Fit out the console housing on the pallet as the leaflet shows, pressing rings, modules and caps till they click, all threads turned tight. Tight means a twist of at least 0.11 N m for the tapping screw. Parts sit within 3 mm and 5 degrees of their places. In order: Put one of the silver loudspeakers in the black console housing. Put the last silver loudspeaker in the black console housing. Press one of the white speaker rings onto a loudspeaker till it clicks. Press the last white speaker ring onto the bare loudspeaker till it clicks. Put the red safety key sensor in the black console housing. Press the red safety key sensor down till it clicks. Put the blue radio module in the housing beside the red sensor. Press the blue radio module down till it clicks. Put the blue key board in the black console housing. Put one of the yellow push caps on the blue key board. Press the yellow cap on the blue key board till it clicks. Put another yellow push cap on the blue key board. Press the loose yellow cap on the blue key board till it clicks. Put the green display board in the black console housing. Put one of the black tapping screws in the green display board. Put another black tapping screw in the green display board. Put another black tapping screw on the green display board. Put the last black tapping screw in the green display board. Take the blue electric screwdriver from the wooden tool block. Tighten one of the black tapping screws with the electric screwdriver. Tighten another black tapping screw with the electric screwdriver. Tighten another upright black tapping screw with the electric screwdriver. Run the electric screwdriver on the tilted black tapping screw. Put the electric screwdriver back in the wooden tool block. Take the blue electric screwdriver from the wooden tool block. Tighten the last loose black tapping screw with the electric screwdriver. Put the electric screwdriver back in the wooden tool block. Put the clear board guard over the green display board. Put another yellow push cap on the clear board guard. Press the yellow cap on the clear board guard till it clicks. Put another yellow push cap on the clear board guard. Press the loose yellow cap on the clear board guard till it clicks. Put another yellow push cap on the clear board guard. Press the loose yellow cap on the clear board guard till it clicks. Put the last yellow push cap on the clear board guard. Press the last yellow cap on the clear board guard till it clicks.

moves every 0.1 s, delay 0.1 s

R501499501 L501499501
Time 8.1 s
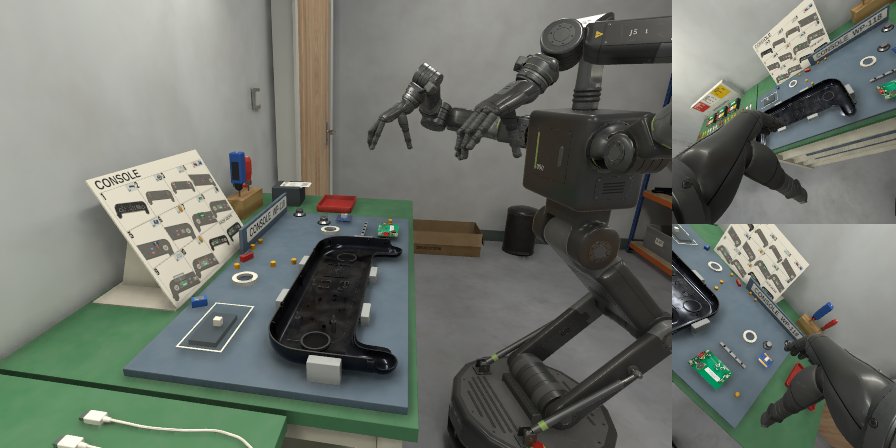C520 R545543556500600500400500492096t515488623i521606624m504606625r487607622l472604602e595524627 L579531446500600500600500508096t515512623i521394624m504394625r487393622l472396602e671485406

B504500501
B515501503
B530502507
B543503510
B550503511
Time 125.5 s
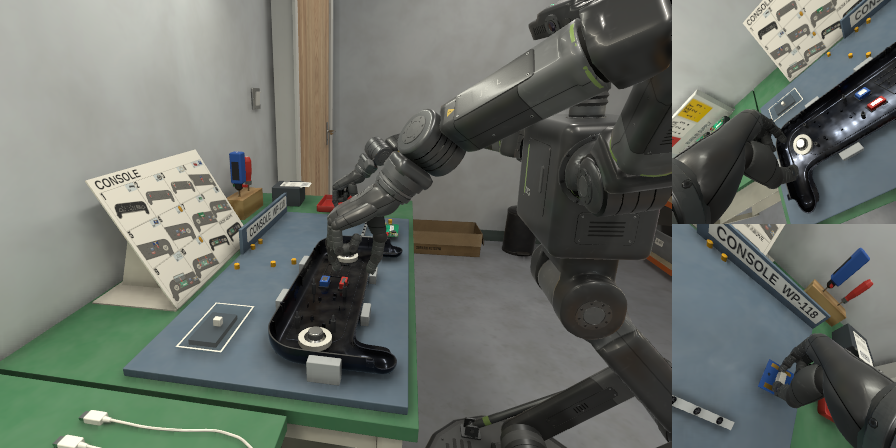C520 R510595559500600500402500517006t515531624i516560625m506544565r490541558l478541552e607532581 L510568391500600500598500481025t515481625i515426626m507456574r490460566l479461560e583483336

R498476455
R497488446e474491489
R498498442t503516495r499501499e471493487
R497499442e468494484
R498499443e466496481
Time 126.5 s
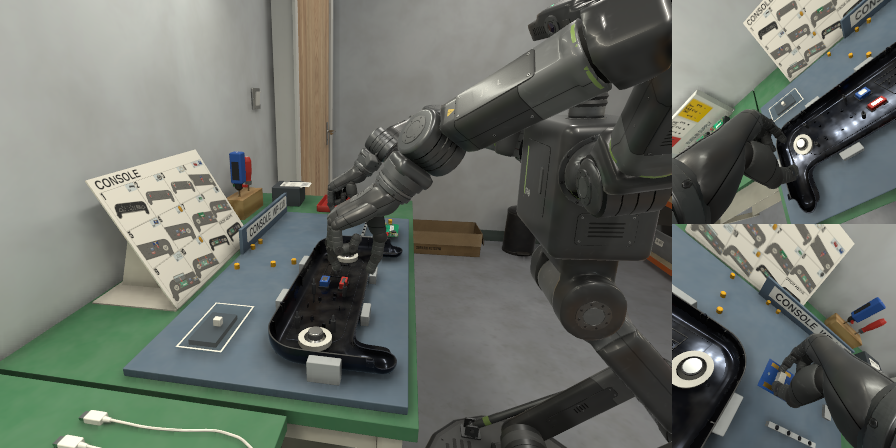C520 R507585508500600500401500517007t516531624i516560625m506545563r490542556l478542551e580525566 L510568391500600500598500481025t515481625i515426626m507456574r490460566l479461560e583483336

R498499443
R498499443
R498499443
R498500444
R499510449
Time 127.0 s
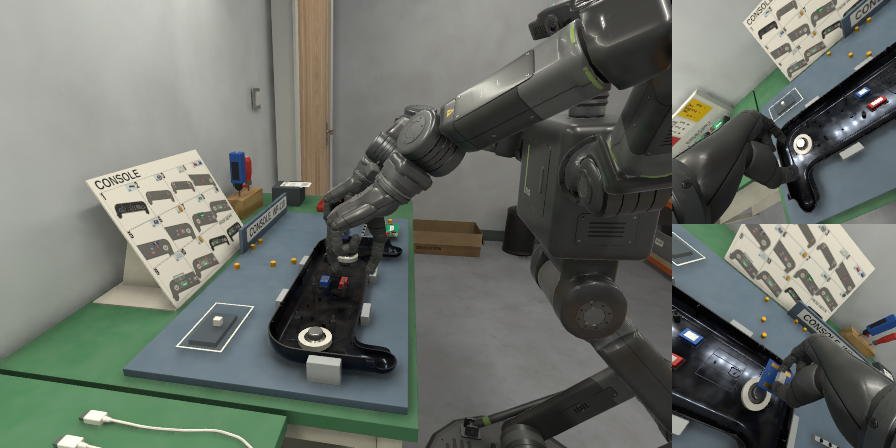C520 R505585479500600500401500517007t516531624i516560625m506545563r490542556l478542551e563525546 L510568391500600500598500481025t515481625i515426626m507456574r490460566l479461560e583483336

R499520458
R500525475
R501523489
R501514499
hold
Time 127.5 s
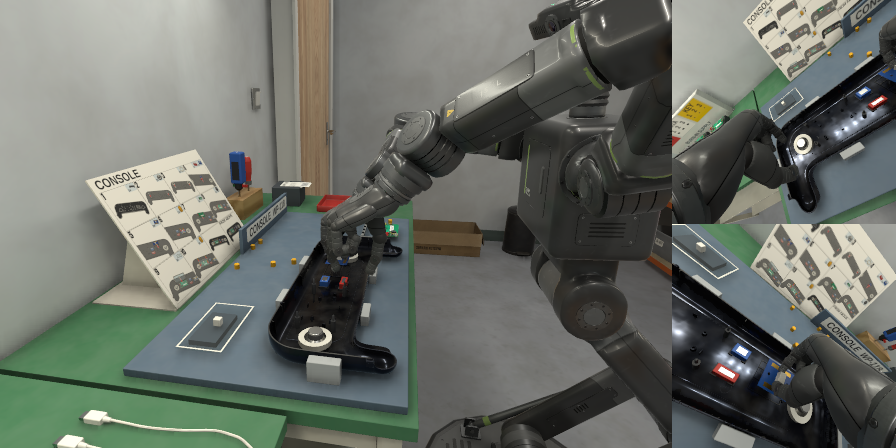C520 R504594461500600500402500517007t516531624i516560625m506545563r490542556l478542551e555530531 L510568391500600500598500481025t515481625i515426626m507456574r490460566l479461560e583483336

R501499501
hold
hold
hold
hold
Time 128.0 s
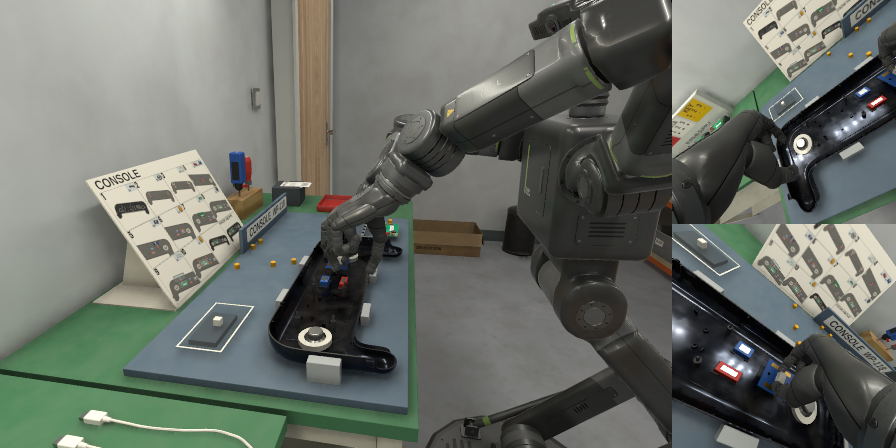C520 R504596461500600500401500517007t516531624i516560625m506545563r490542556l478542551e555531531 L510568391500600500598500481025t515481625i515426626m507456574r490460566l479461560e583483336

R501499502
hold
R501498502
hold
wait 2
R501502500501500500500
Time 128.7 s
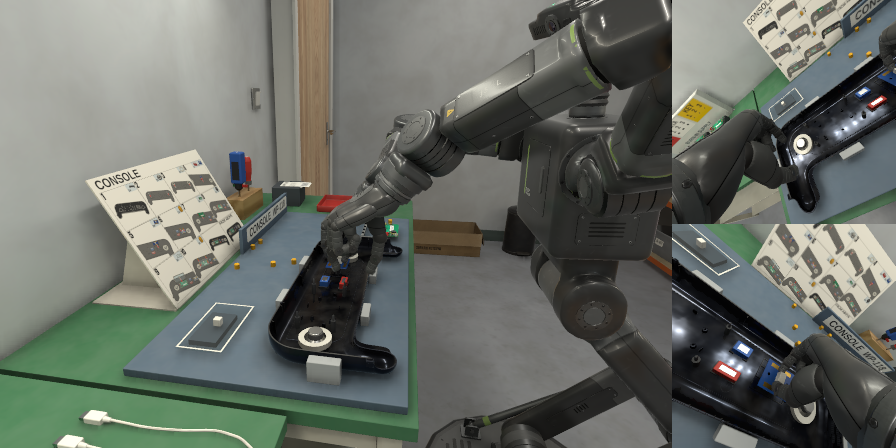C520 R504596461500600500401500517007t516531624i516560625m506545563r490542556l478542551e555531531 L510568391500600500598500481025t515481625i515426626m507456574r490460566l479461560e583483336

R500504500502499500500
R500505500
R501503501501500500500
R501502501
R501501501
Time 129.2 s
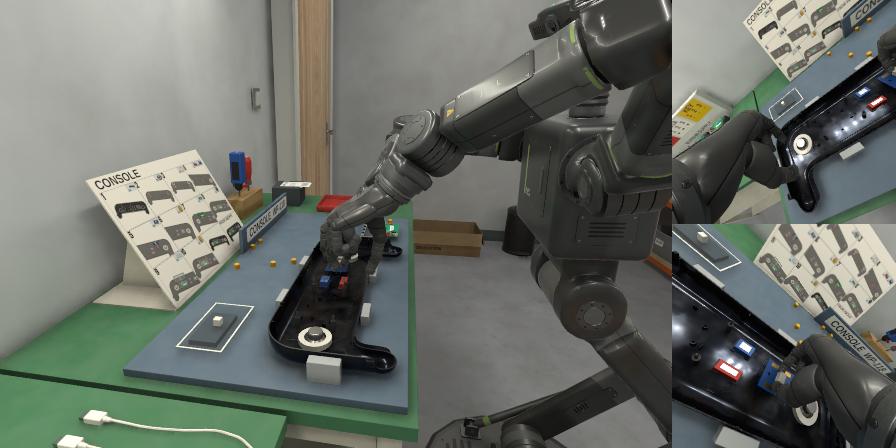C520 R504598461500600502401500517007t516531624i516560625m506545563r490542556l478542551e555532530 L510568391500600500598500481025t515481625i515426626m507456574r490460566l479461560e583483336

hold
hold
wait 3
R502502500
R502505500500500501500t501513496i501488496r500501500
R501505500t500504499i500496499r500501500
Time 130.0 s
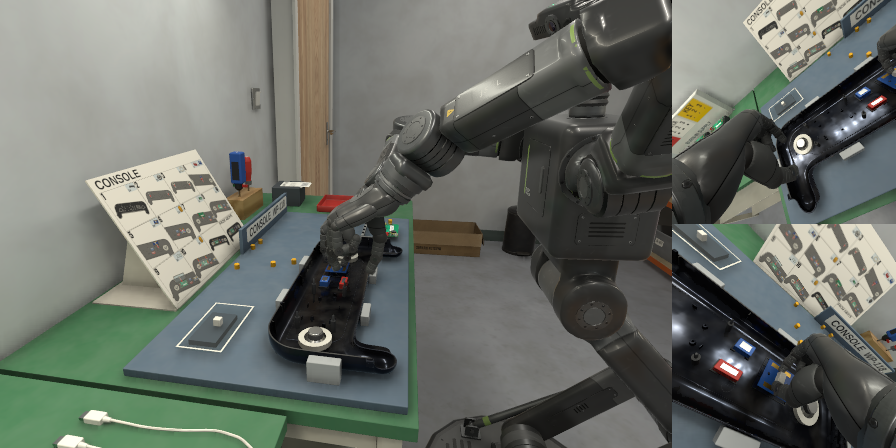C520 R504599461500600502401500517007t516531624i516560625m506545563r490542556l478542551e555532530 L510568391500600500598500481025t515481625i515426626m507456574r490460566l479461560e583483336

Rt500499500i500501500r500499500
R501499501t500499500r500499500
Rt500498500i500501500
Rt500498500i500502500
Rt500496500i500504500
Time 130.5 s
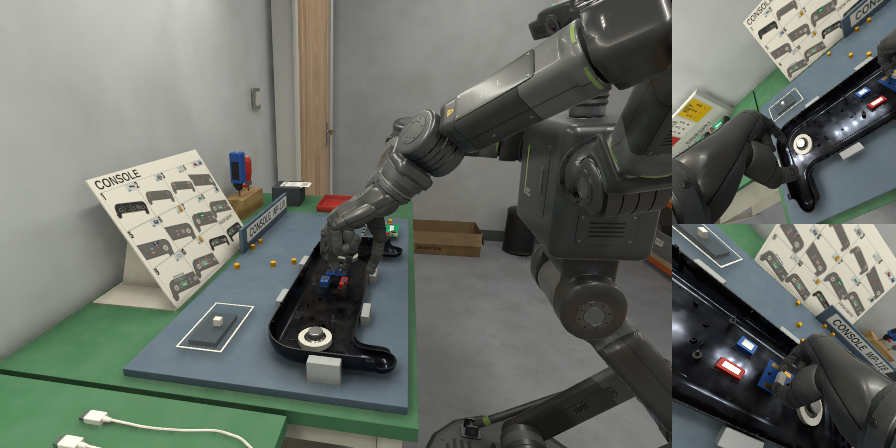C520 R504600461500600502401499517010t516529624i516562625m506545563r490542556l478542551e554533529 L510568391500600500598500481025t515481625i515426626m507456574r490460566l479461560e583483336

Rt500497500m500500501
Rt500499500i500504500m500501504r500498503l500498504
Rm500500506r500499506l500499504
R501497501t499500500i499500500m500499510r500499509l501498507
R500487501t499501500m500499505r500500504l501499503
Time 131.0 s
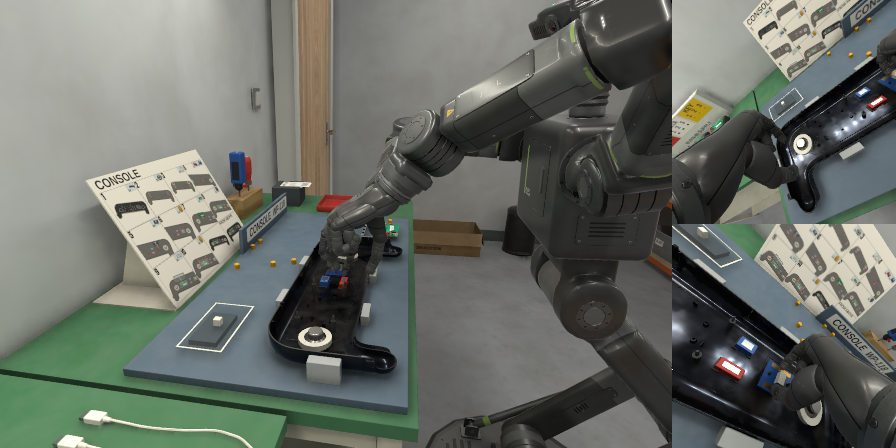C520 R504600461500600502401499517016t516526624i516568625m506545567r490540559l478540554e554533529 L510568391500600500598500481025t515481625i515426626m507456574r490460566l479461560e583483336

R497476502500499500500r500500502l500500502
R487465507499496500500m500500502r500500502l500500502
R475462514499493500500m500500502
R461472521499489500500
R453489524499487500500
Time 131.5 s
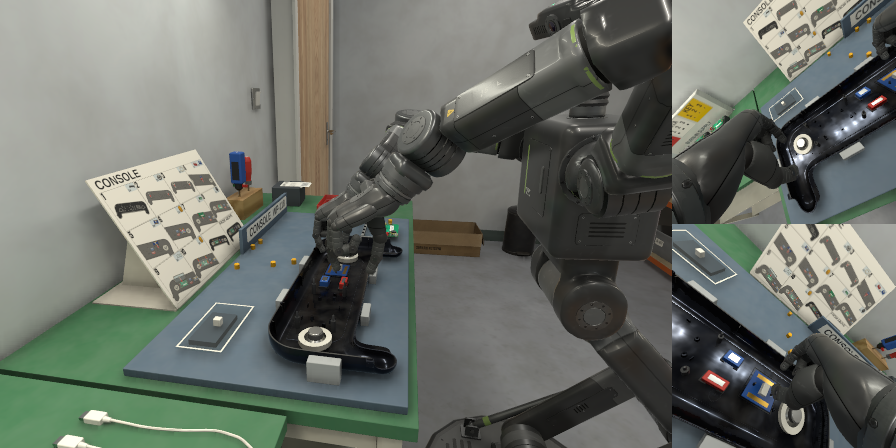C520 R497587464500600502401499510014t515527624i515567625m507544574r490540566l478539560e556526533 L510568391500600500598500481025t515481625i515426626m507456574r490460566l479461560e583483336

R452505525499487500500
R457515522499488500500
R473522514499492501500
R488523507499496501500
R499516502
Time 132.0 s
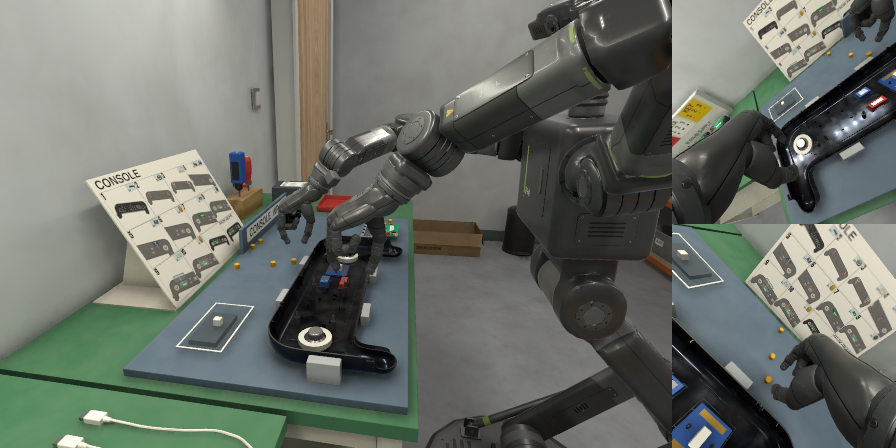C520 R478590474500600500400500492014t515527624i515567625m507544574r490540566l478539560e556531534 L510568391500600500598500481025t515481625i515426626m507456574r490460566l479461560e583483336

R501506501
R501500500
hold
hold
hold
R501505500
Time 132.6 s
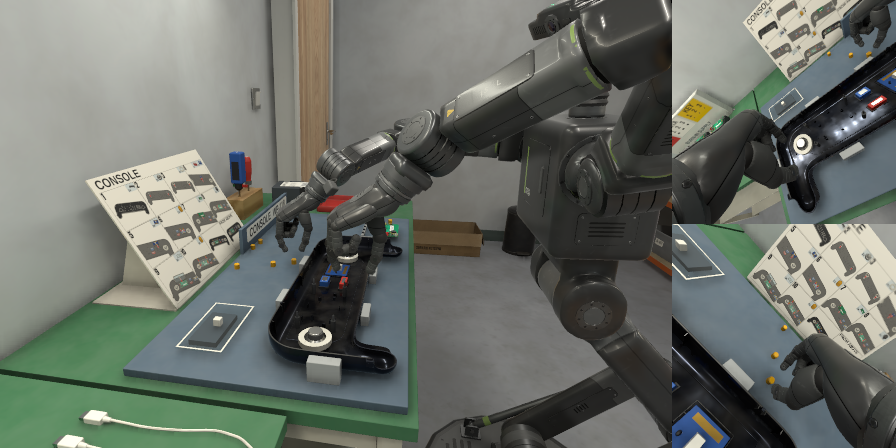C520 R477595474500600500400500491014t515527624i515567625m507544574r490540566l478539560e556534534 L510568391500600500598500481025t515481625i515426626m507456574r490460566l479461560e583483336

R501511500
R501515500
R501514500
R501511500
R501508501
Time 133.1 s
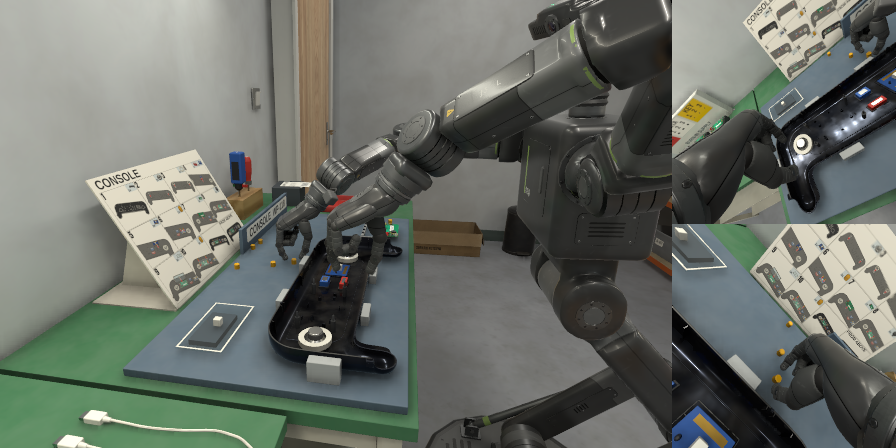C520 R477601474500600500400500491014t515527624i515567625m507544574r490540566l478539560e556537533 L510568391500600500598500481025t515481625i515426626m507456574r490460566l479461560e583483336

hold
hold
R501499501
Rt500504500i500495500
hold
Rt500504500i501494500
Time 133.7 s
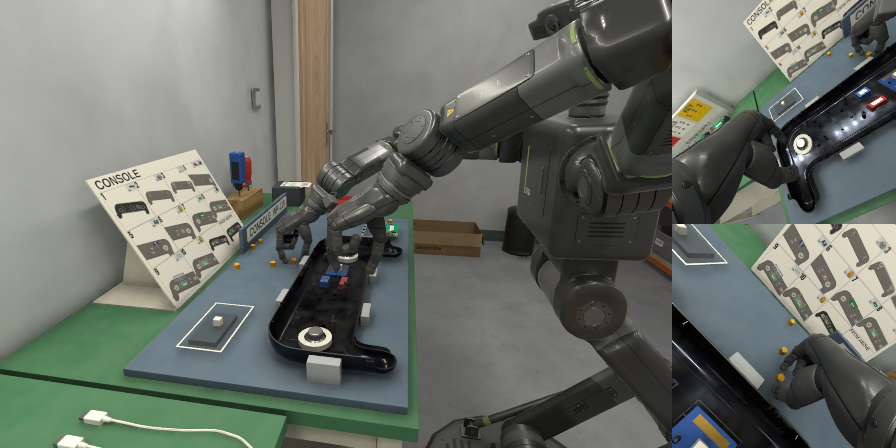C520 R477602474500600500400500491011t515529624i515565626m507544574r490540566l478539560e556538532 L510568391500600500598500481025t515481625i515426626m507456574r490460566l479461560e583483336

Rt500503500i501494500
Rt500503500i501494500
Rt500503500i501493499
Rt500503500i501493499
Rt500501500i500497499
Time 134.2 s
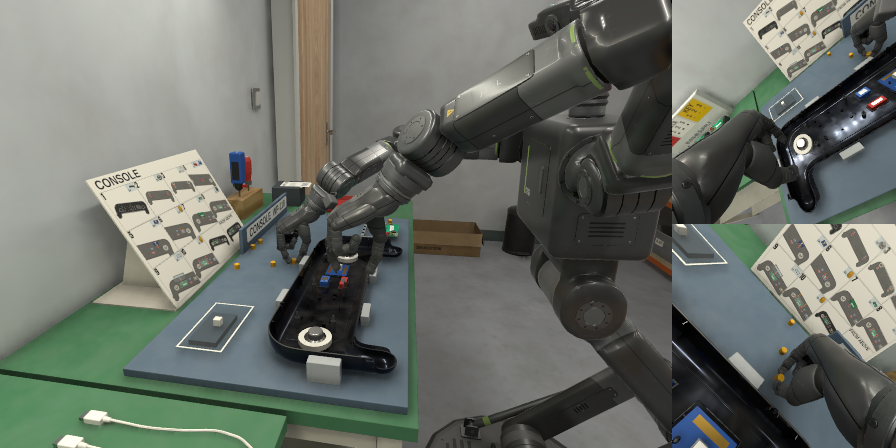C520 R477602474500600500400500491003t515533624i516558626m506544574r490540566l478539560e556538532 L510568391500600500598500481025t515481625i515426626m507456574r490460566l479461560e583483336

Rt501505498i501494498r500500499l501500499
Rt501510497i502490497m500500497r500500497l501500497
Rt501512496i502489496
Rt501511497m500500497r500500497l501500497
Rt501511497i501488496m500500497r500500497l501501497
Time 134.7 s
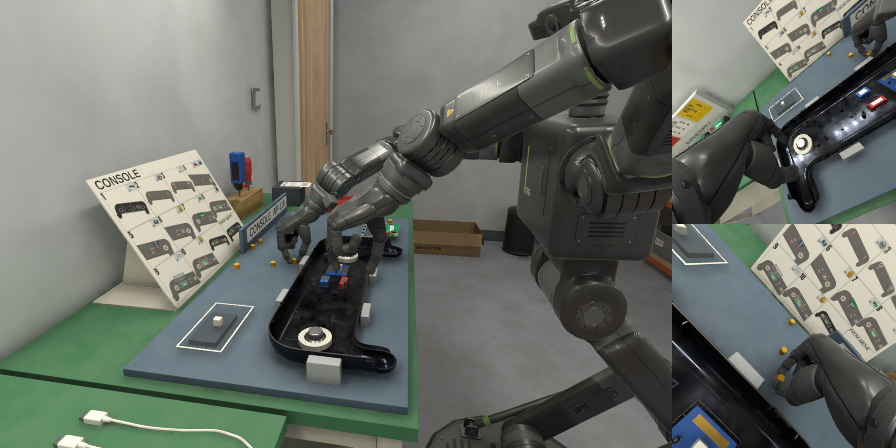C520 R477602474500600500400500491001t515534624i517556625m507544571r490540563l479539557e556538532 L510568391500600500598500481025t515481625i515426626m507456574r490460566l479461560e583483336

Rt501507498i501493498m500500497
Rt500505499i500496499m500500497r500500497l500500498
Rm500500497r500501498l500501498
hold
R501497501m500500499r500502499l500501500
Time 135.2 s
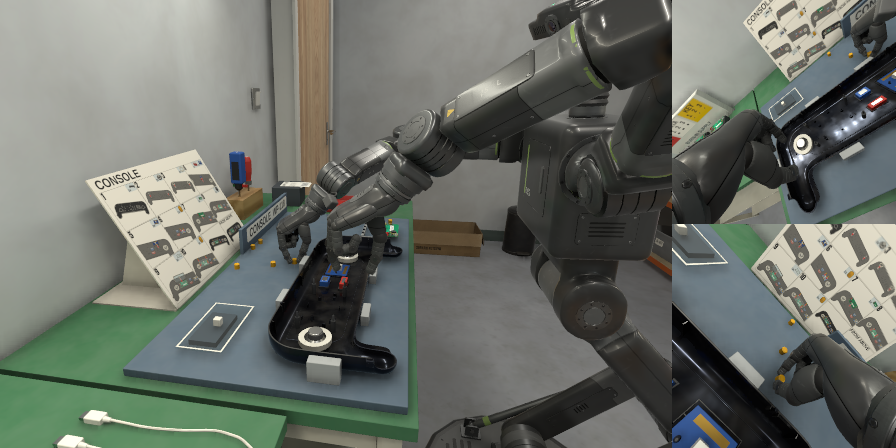C520 R477602474500600500400500491002t515533624i516556626m507544567r490540559l479540553e556538532 L510568391500600500598500481025t515481625i515426626m507456574r490460566l479461560e583483336

R503487500
R506475499
R516462497
R529458494
R543467490
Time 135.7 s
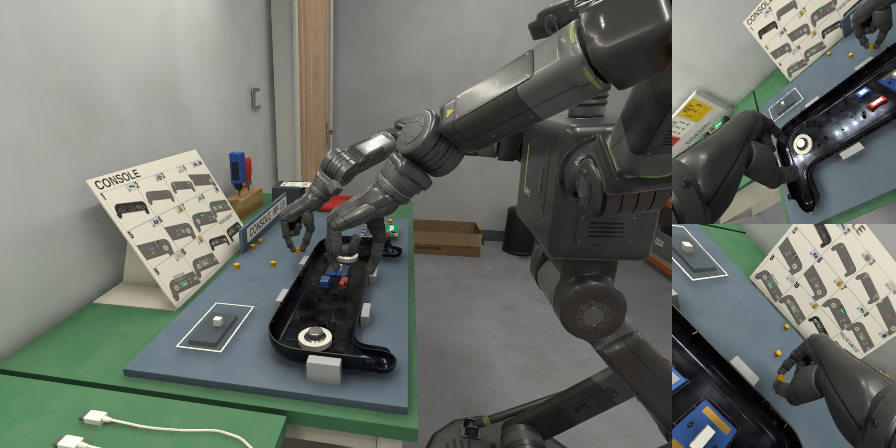C520 R481592473500600500400500491002t515533624i516556626m507544566r490542559l478541554e556533535 L510568391500600500598500481025t515481625i515426626m507456574r490460566l479461560e583483336

R552484488t501507498i501494498
R552505488t501508498i501493498l500500499
R545519490t501509497i501492497m500500498r500501499
R530528493t502510497i502491497r499501498l500500498
R514525497t501508498i501492497m500501498
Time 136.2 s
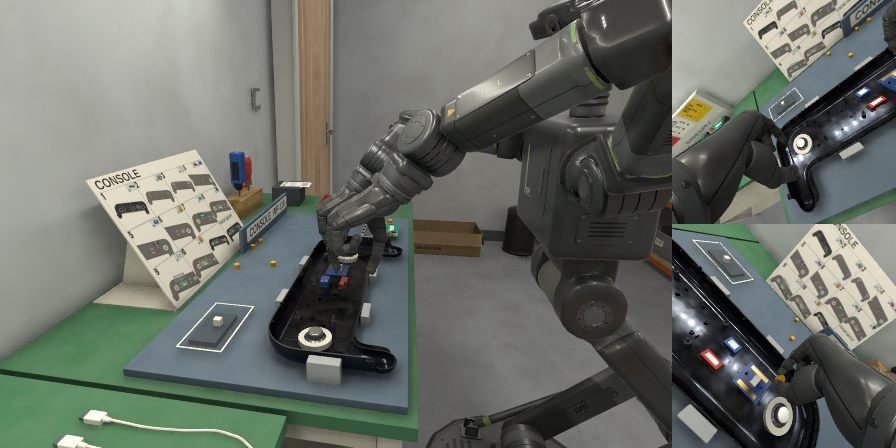C520 R503591467499600500400499491001t515534624i516556626m507544565r490542558l478541553e560528542 L510568391500600500598500481025t515481625i515426626m507456574r490460566l479461560e583483336

R505516500t501504499i501495499m500500499
Rm500500501r500499501l501500501
Rt501505499m500499502
Rr500499502l501500502
hold
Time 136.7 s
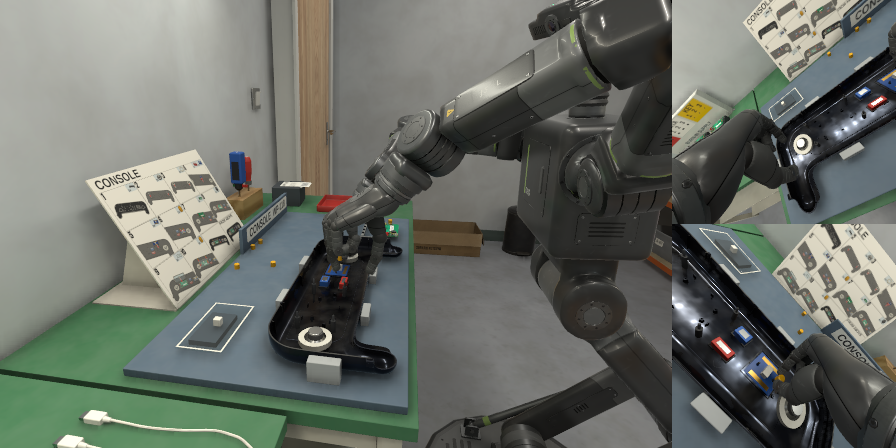C520 R505596467500600500400500491002t516533624i516556626m507544565r490542558l479541553e560532542 L510568391500600500598500481025t515481625i515426626m507456574r490460566l479461560e583483336

hold
R500502500
R500504499499500499500
R500505499
R500503500499500500500
hold
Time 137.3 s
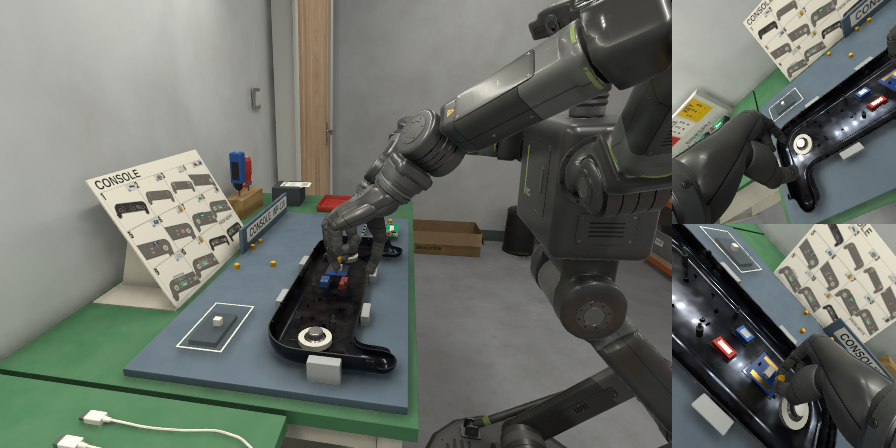C520 R505598466501600499400501491002t516533624i516556626m507544566r490542559l479541554e559533541 L510568391500600500598500481025t515481625i515426626m507456574r490460566l479461560e583483336

R501501501
hold
hold
hold
hold
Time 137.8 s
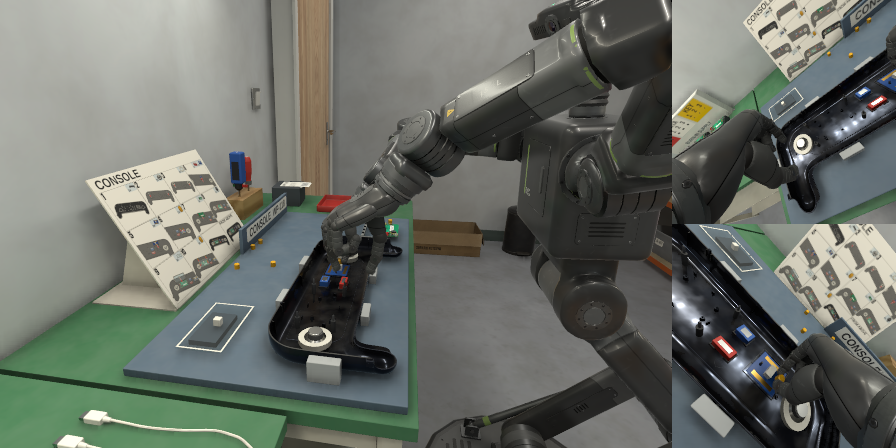C520 R505599466500600499400500491002t516534624i516556626m507544566r490542559l479541554e560534541 L510568391500600500598500481025t515481625i515426626m507456574r490460566l479461560e583483336

hold
R501501501t501508498i501492497
R501503501t501507498i501494498r500500499l500500499
R501503501t500502499i500498499l500500499
Rt500499500i500501500r500500501l500500501
Rt500498500i500502500r500500501l500500501
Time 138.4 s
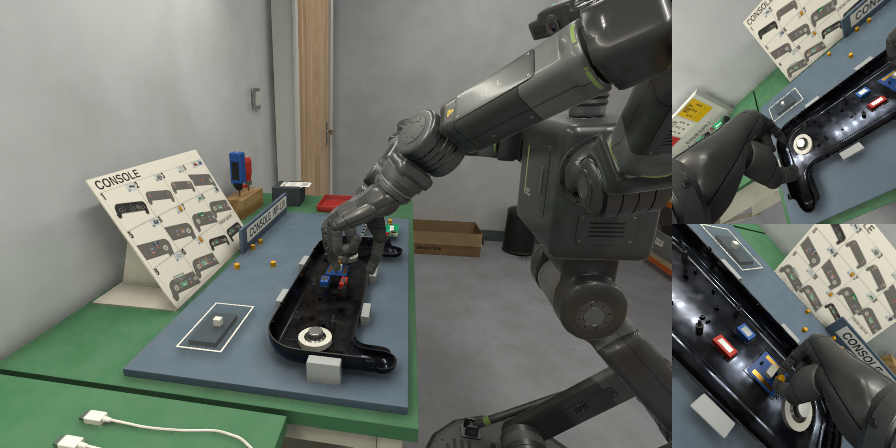C520 R505600466500600499400500491002t516533624i516556626m507544566r490542559l478541553e559534541 L510568391500600500598500481025t515481625i515426626m507456574r490460566l479461560e583483336

Rt500498500i500502500
Rt500498500i500503500
Rt500495500i499507500m500500501r500500501l501500501
Rt500496500i499507500m500500502r500500502l501499503
Rt500499500l501498503
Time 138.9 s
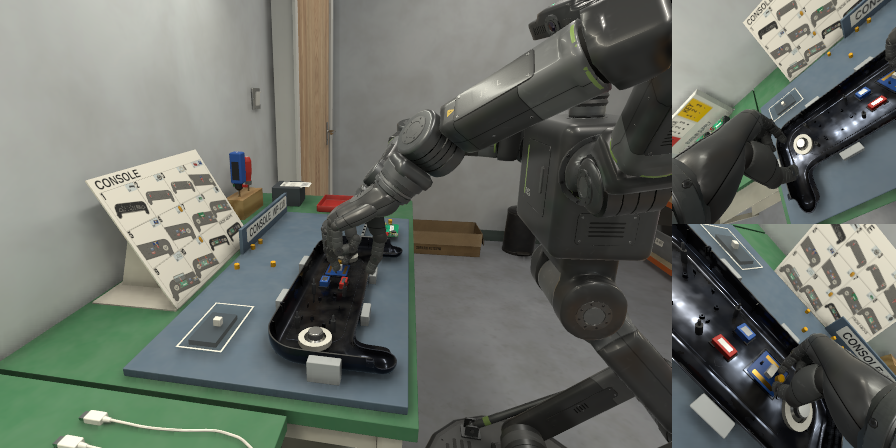C520 R505600466500600499400500491008t516530624i516561626m507544566r490542560l478541554e559535541 L510568391500600500598500481025t515481625i515426626m507456574r490460566l479461560e583483336

Rm500500502r500500502l501498503
Rm500500502r500500502l500499502
R502495500i499500500m500500502r500500502l500500502
R502491500m500500502r500500502
R501489501m500500502
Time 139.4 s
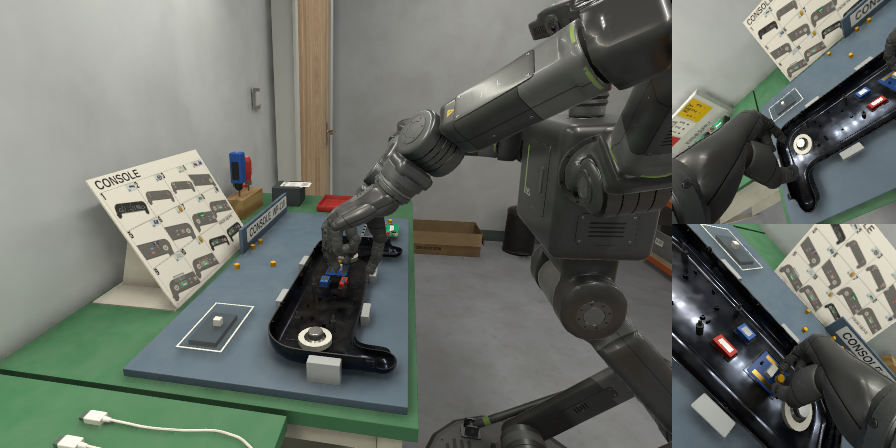C520 R505599466500600499400500491011t516528624i515566626m507544570r490541564l478539559e559534541 L510568391500600500598500481025t515481625i515426626m507456574r490460566l479461560e583483336

R501490501t500503500i501495500m499500504r500499502
R501493502501500500500t499505500i501493500
R502496502i501492499
R502498502501500500500t500504500i501493499m500500501
Rt500504500i500494500
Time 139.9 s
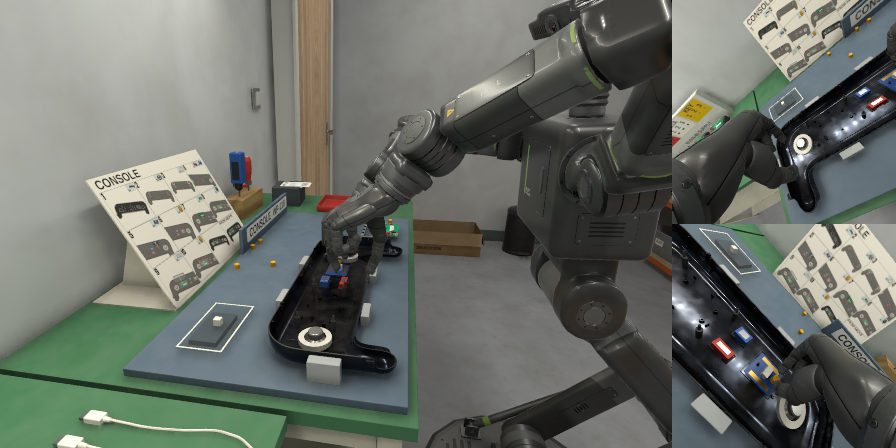C520 R505596467500600500400500491003t515533624i516558626m506544574r490540566l478539559e560532541 L510568391500600500598500481025t515481625i515426626m507456574r490460566l479461560e583483336

Rt500504500i500496500
Rt500505500i501495500
Rt500505500
R501500501t500505500
R501503501t500502499i500498499
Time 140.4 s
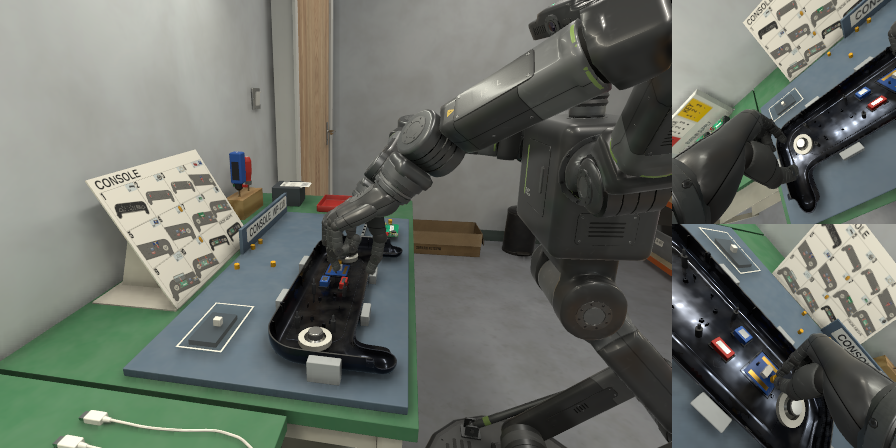C520 R505596467500600500400500491000t515539625i517552626m506544574r490540566l478539559e560532542 L510568391500600500598500481025t515481625i515426626m507456574r490460566l479461560e583483336

R501507501t501507498i501492498m500500499r500500499
R501510500t500505498i500494498m500500497r500500497l500501498
R501510500i501494498l501500498
R502512501t501509497i502491497m500500497r500500497l501501498
R502512502t501510497m500500498l500500498
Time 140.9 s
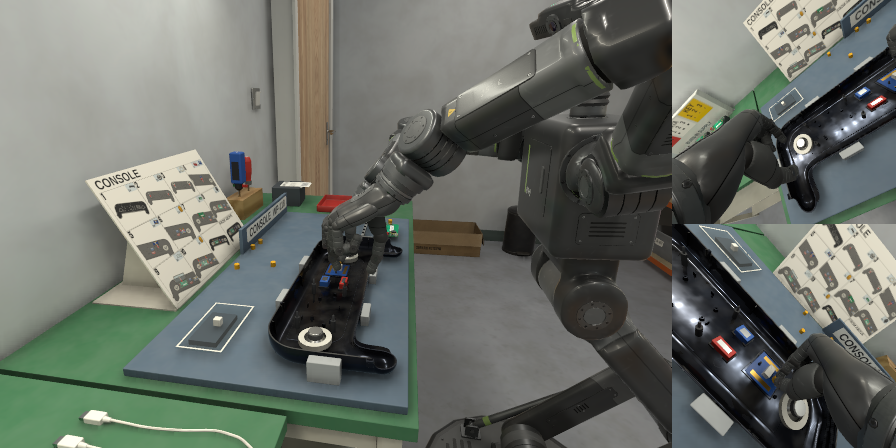C520 R505598467499600500400499491000t515539624i517550625m506544571r490540563l479539557e559533541 L511568391500600500598500481025t515481625i515426626m507456574r490460566l479461560e583483336

R502512502t501511497i501490496m500500498r500501498l500501498
Rt501513496i501489495m500500498r500501498
Rt502514496i502488495m500500498r500501498l500501499
Rt502515495i502486494m500500498l500500499
hold
Rt502517494i503484493m500500498r500501498l501500498
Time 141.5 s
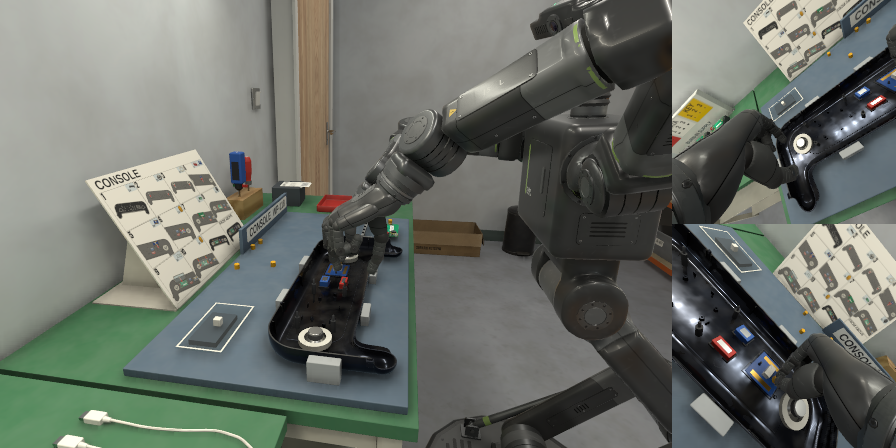C520 R505598467499600500400499491000t514540625i517550625m506544567r490542560l478540555e559534541 L511568391500600500598500481025t515481625i515426626m507456574r490460566l479461560e583483336

Ri503483492
Rt503519493i504482492m500501498r500501498l500501498
Rt503520492i504480491m500501498
R502510502
R502505502t503521491i504479490m500500498r500500499l500500499
R502500502
R501496502r499501498
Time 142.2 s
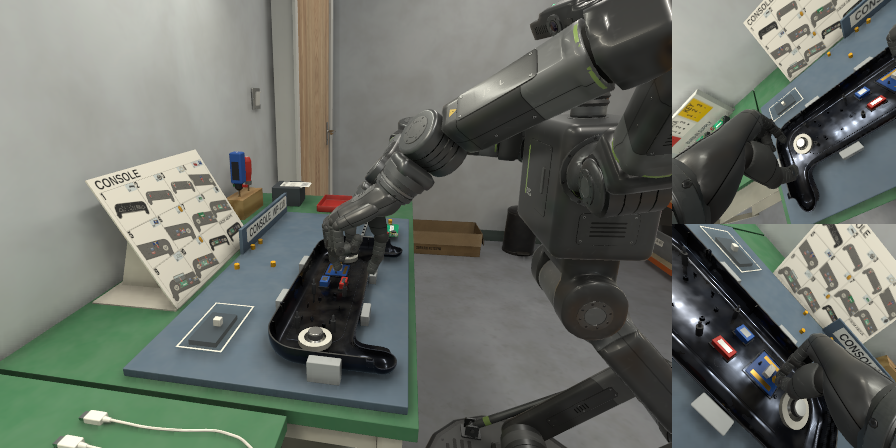C520 R505598467500600500400500491000t514541624i517550625m506545564r490543557l478541552e559533541 L511568391500600500598500481025t515481625i515426626m507456574r490460566l479461560e583483336

R500489501t503517493i503482492m500500501r499500500
R498479501t502504497i500496497m500499505r500499502l500500502
R489472502t501491500i498511500m500500506r500498507l501498507
R475471503t501486500i498517500m500498508r500498508l500499505
R461477503m500498505r500499506l500499503
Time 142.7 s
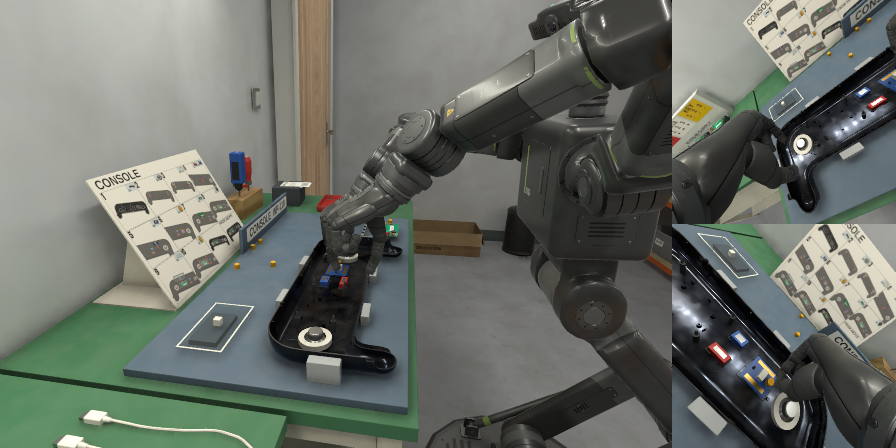C520 R503591467500600500400500491000t514539623i517552625m506544567r490541559l478540554e560530541 L510568391500600500598500481025t515481625i515426626m507456574r490460566l479461560e583483336

R452488503m500499504r500499503l500500502
R447496505r500500502
R446500506m500501501
R448504505m500501501l501500501
R453513504
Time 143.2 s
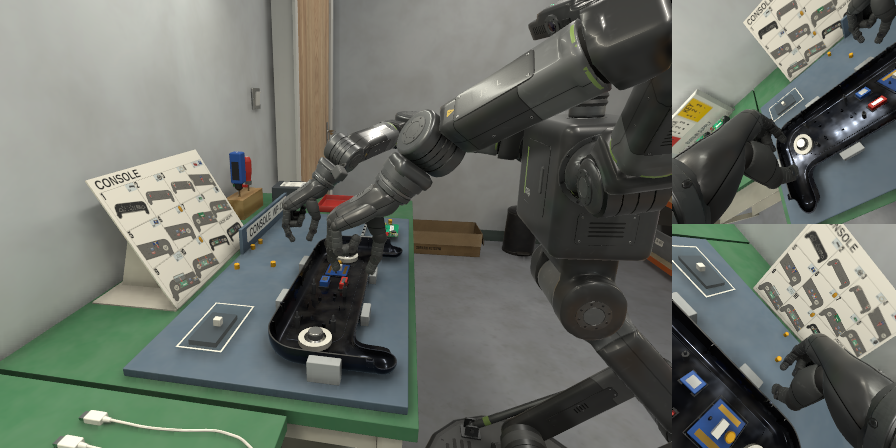C520 R479586469501600500400501491013t515527624i515567625m506543574r490540566l478540558e555529531 L510568391500600500598500481025t515481625i515426626m507456574r490460566l479461560e583483336

R465520504
R482523503
R494518502
R500510501
hold
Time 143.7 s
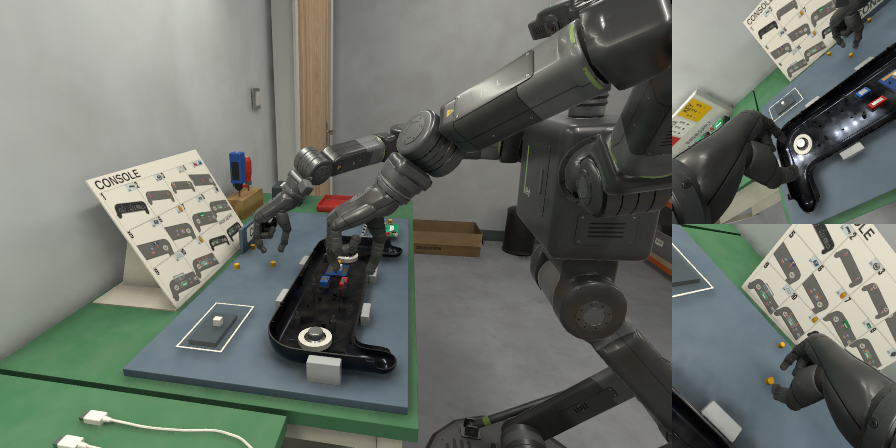C520 R464594470501600500400501491014t515527624i515567625m506543574r490540566l479540559e552536519 L510568391500600500598500481025t515481625i515426626m507456574r490460566l479461560e583483336

hold
hold
hold
R502505501
R502511501
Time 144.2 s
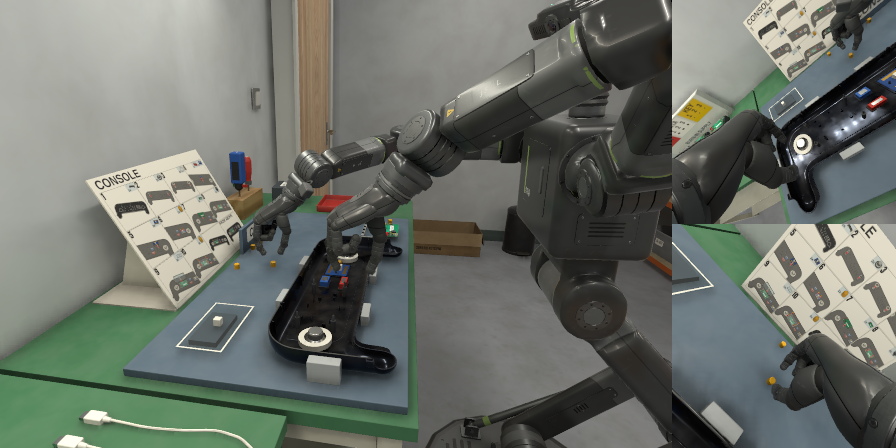C520 R464595470500600500400500491014t515527624i515567625m506543574r490540566l479540559e552537519 L510568391500600500598500481025t515481625i515426626m507456574r490460566l479461560e583483336

R502514501
R501513500500499501500
R501511500
R501508501
hold
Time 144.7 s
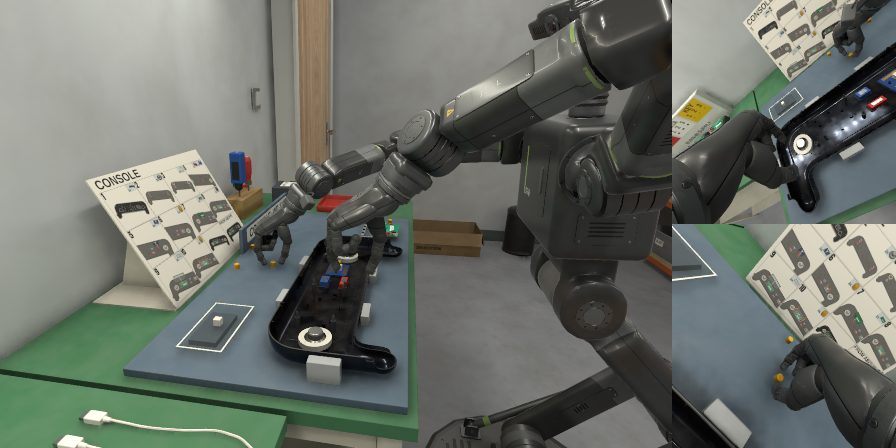C520 R464602470500600500400500490014t515527624i515567625m506543574r490540566l479540559e552540519 L510568391500600500598500481025t515481625i515426626m507456574r490460566l479461560e583483336

hold
Rt500501500i499499500
Rt500504500i500496500
hold
Ri500495500
Rt500503500i500495500
Ri500495500
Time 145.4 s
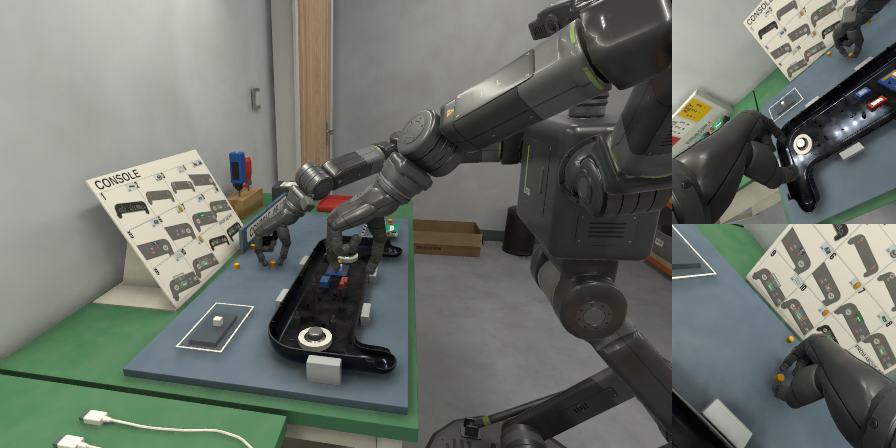C520 R464602470500600500400500490009t515530624i515564625m506543574r490540566l479540559e552541519 L510568391500600500598500481025t515481625i515426626m507456574r490460566l479461560e583483336

Rt500503501i501494500
Rt500503501i501494500
Rt500504500i501493499
Rt500506500i501492500
Rt501504498i501494498r500500499
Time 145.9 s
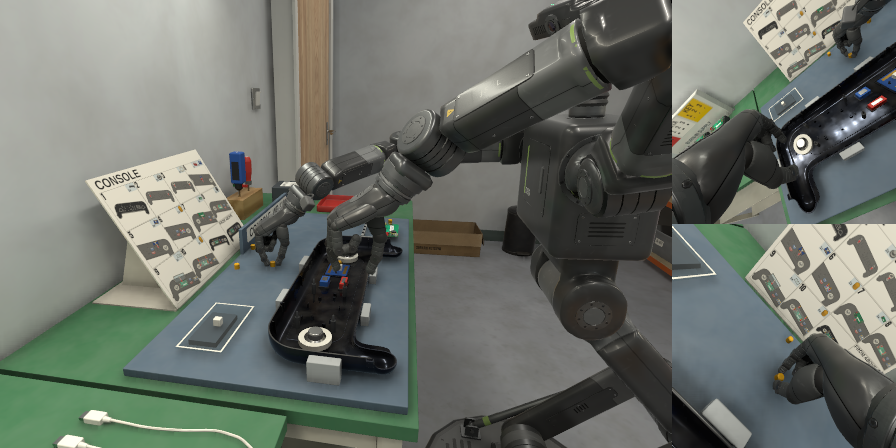C520 R464602470500600500400500490003t515534625i516559626m506544574r490540566l479540559e552541519 L510568391500600500598500481025t515481625i515426626m507456574r490460566l479461560e583483336

Rt501509497i502491496m500500498r500500498l500500499
Rt501513495i502487494m500500497r500500497l500500497
Ri502488495m500500497r500500497l501500497
Rm500500497r500500497
Ri502488496m500500497r500500497l501501498
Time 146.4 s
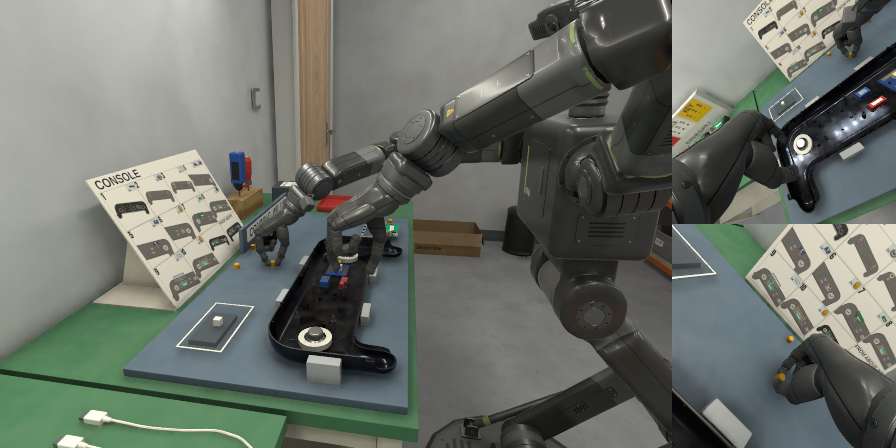C520 R464602470500600500400500490000t515535624i516557625m506544572r490540564l479540557e552541519 L510568391500600500598500481025t515481625i515426626m507456574r490460566l479461560e583483336

Rt502511497m500500497r500500497l500500498
hold
Rm500500497r500501497l500500498
hold
R503493500
